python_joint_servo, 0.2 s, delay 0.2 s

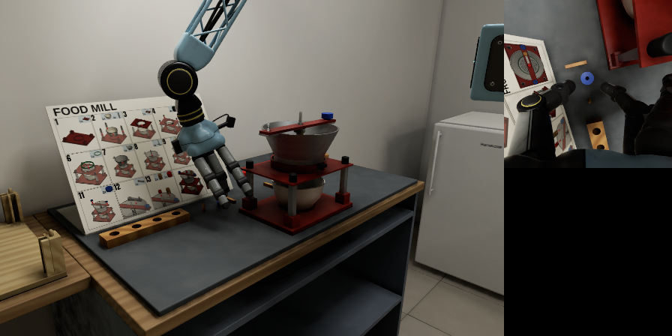R joints 16 65 28 95 -56 51 -100, 694 -12 72, -17 -26 -95, -84 54 1, 44, tips 0 -35 176, 30 124 157, 0 33 178, -30 124 157. Torso joints 687. Base. Camera 175 722 393, 47 -83 -29, -87 -50 0
arm.servo_j([0.273, 1.132, 0.495, 1.665, -0.980, 0.896, -1.753])
arm.gripper.move(0.044)
arm.move_thumb(0.000, -0.035, 0.176)
arm.move_index(0.030, 0.124, 0.157)
arm.move_middle(0.000, 0.033, 0.178)
arm.move_ring(-0.030, 0.124, 0.157)
torso.move(0.687)
base.move(0.000, 0.000, 0.000)

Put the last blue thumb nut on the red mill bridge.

arm.servo_j([0.268, 1.144, 0.485, 1.662, -0.989, 0.879, -1.744])
